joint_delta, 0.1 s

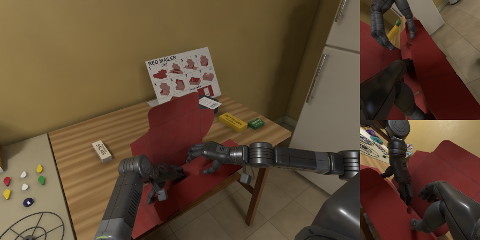R joints 26 32 -53 113 5 -37 37, 465 -8 915, 44 33 -84, 68 49 55, 57, tips 13 13 124, 21 85 125, 4 85 125, -13 85 122, -28 88 109. L joints 43 33 -51 86 74 -63 -50, 485 114 844, 12 2 -99, -16 99 0, 96, tips 15 28 114, 20 -122 113, 2 -123 114, -13 -124 111, -28 -118 91. Torso joints 352. Base. Camera 31 328 1496, 70 -43 -57, -53 -85 -2

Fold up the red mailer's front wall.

R511514487501519517489501t499500500i500500500r500500500l500500500 L500496494492498496495500t500501499i501501501m502501501l500499499 B500500500
